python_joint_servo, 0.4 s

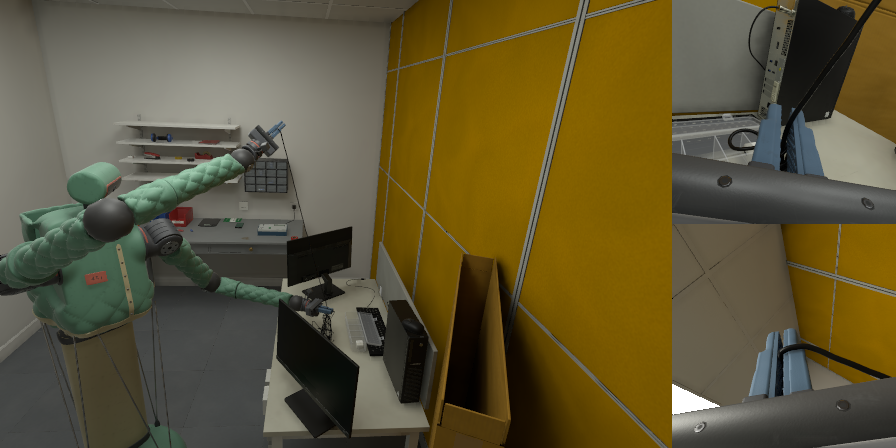R joints 120 -13 -75 84 -29 -34 22, 473 573 1120, 14 79 60, 51 47 -73, 3. L joints 151 147 -143 90 163 -21 -122, 503 880 173, 97 22 10, 22 -97 -1, 8. Torso joints 824. Camera 1577 -397 1236, -60 73 -33, 76 65 4
right.servo_j([2.089, -0.227, -1.308, 1.465, -0.499, -0.602, 0.390])
right.gripper.move(0.003)
left.servo_j([2.642, 2.570, -2.488, 1.578, 2.849, -0.363, -2.126])
left.gripper.move(0.008)
torso.move(0.824)

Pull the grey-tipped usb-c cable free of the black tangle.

right.gripper.move(0.000)
left.gripper.move(0.009)
